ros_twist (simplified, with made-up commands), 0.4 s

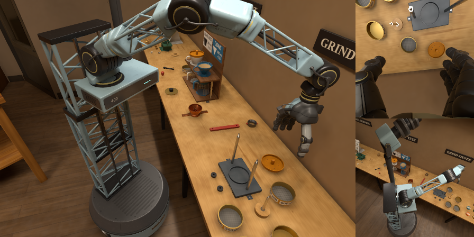R 850 272 1134, 2 -6 -100, -66 75 -6, 135, tips 0 -80 176, 30 77 178, 0 77 178, -30 78 179. Base. Camera 886 -490 1738, -49 60 -63, 78 63 0

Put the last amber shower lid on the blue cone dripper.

twist: {linear: {x: 0.000, y: 0.000, z: 0.000}, angular: {x: 0.00, y: 0.00, z: 0.00}}
gripper: {position: 0.135}
thumb: {thumb_x: 0.000, thumb_y: 0.000, thumb_z: 0.000}
index: {index_x: 0.000, index_y: 0.000, index_z: 0.000}
middle: {middle_x: 0.000, middle_y: 0.000, middle_z: 0.000}
ring: {ring_x: 0.000, ring_y: 0.000, ring_z: 0.000}
cmd_vel: {linear: {x: 0.000, y: 0.000}, angular: {z: 0.376}}
